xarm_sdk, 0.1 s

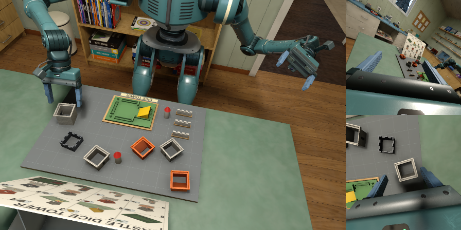R 510 -287 908, 32 3 -95, 8 -100 0, 88. L 324 469 1057, 89 -45 -7, -40 -85 36, 110. Base. Camera 982 109 1520, -64 -2 -77, -16 98 10
right.set_servo_cartesian([509.5, -286.6, 907.7, -180.0, -18.6, 4.8])
right.set_gripper_position(680)
left.set_servo_cartesian([323.5, 468.8, 1057.1, 101.1, -68.7, 52.9])
left.set_gripper_position(850)
base.move(0.0, 0.0, 0.0)

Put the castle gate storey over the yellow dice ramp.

right.set_servo_cartesian([512.5, -293.3, 899.6, -179.8, -20.2, 8.8])
left.set_servo_cartesian([323.6, 468.9, 1057.0, 101.1, -68.7, 52.9])
base.move(-0.1, -0.2, 0.0)
